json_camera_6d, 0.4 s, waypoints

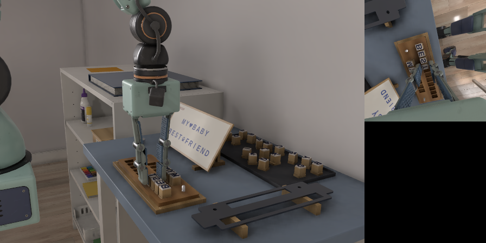R -60 98 735, -1 96 26, -89 11 -44, 25. Base. Camera 333, 0 -96 -26
{"arm": {"position": [-0.060, 0.098, 0.735], "rotation": [0.453, 0.238, -0.859, -0.891, 0.114, -0.439], "gripper": 0.025}, "base": [0.000, 0.000, 0.000]}

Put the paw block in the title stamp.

{"arm": {"position": [-0.049, 0.068, 0.733], "rotation": [0.426, 0.241, -0.872, -0.905, 0.106, -0.412], "gripper": 0.025}, "base": [0.000, 0.000, 0.000]}
